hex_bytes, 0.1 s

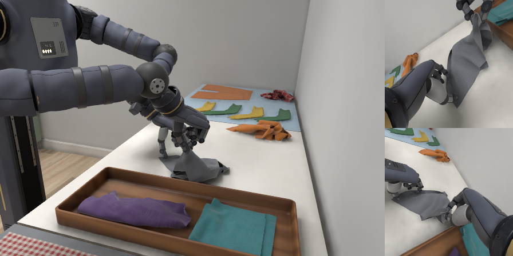R 0 293 663, -2 99 14, 87 -6 50, 0, tips 14 39 123, 16 54 124, 7 45 63, -10 43 56, -22 42 51. L -36 381 804, 12 99 -8, -99 13 6, 34, tips 15 -12 125, 15 -77 126, 6 -43 74, -10 -40 66, -22 -39 60. Base. Camera 401, 1 34 94, 100 -4 0

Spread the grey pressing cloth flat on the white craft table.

800800800800800800FFF80080080080080080080080080080080080080080080081280D7EA86D807896AB28067F4802800800800800800800800800800800800800800800800
